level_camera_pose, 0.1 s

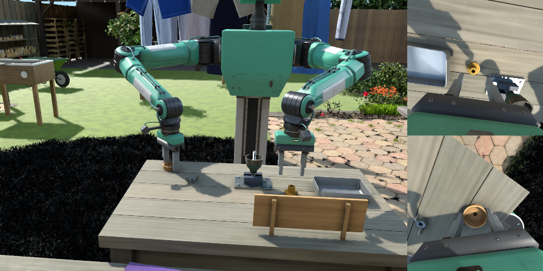R -112 491 1143, 0 100 0, -60 1 80, 53. L 273 431 966, 0 100 0, -99 0 13, 52. Camera 508, 0 31 95, 100 -1 0
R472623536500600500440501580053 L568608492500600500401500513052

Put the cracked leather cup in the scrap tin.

R472623536500600499440501580048 L562597495500600500401500513078
